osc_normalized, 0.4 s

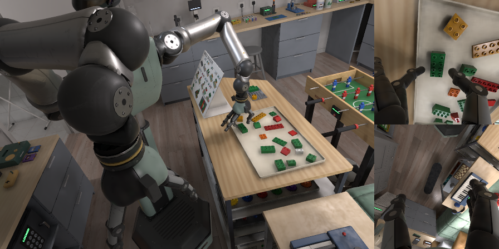R 631 -263 1284, 0 0 -100, 0 100 0, 126, tips 0 -75 145, 23 74 147, 0 74 147, -23 74 147. L 277 465 850, -1 -1 -100, 46 89 -1, 48, tips 0 34 145, 23 -103 129, 0 -32 147, -23 -103 129. Base. Camera 870 -324 1631, -65 47 -60, 68 71 -17

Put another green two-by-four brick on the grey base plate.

[0.000, 0.000, 0.000, 0.000, 0.000, 0.000, -1.00, 0.000, 0.000, 0.000, 0.000, 0.000, 0.000, 0.000, 0.000, 0.000, 0.000, 0.000, 0.000, -0.003, 0.005, -0.109, 0.000, 0.000, 0.000, 0.64, 0.000, -0.064, 0.000, 0.000, 0.000, 0.000, 0.000, 0.063, 0.000, 0.000, 0.000, 0.000, 0.000, 0.000, 0.000]
